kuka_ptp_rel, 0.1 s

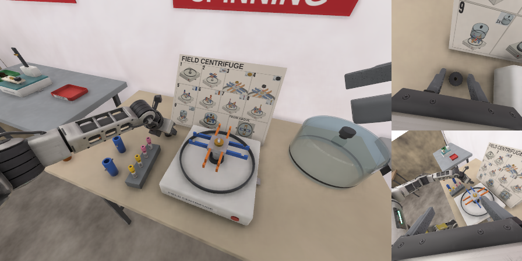R joints 35 66 26 142 -60 86 24, 271 -187 401, 45 71 -54, 77 -62 -16, 110. L joints 63 27 -78 74 -127 53 27, 611 104 25, 50 -22 -84, -41 -91 0, 50. Torso joints 389. Base. Head -1 44. Camera 123 -2 486, 72 -2 -69, -2 -100 0

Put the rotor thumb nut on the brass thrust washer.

R: PTP_REL {A1 -0.03, A2 -0.04, A3 0.05, A4 -0.02, A5 0.00, A6 0.05, A7 -0.02}
L: PTP_REL {A1 -0.03, A2 -0.03, A3 -0.01, A4 -0.13, A5 0.02, A6 -0.08, A7 -0.08}
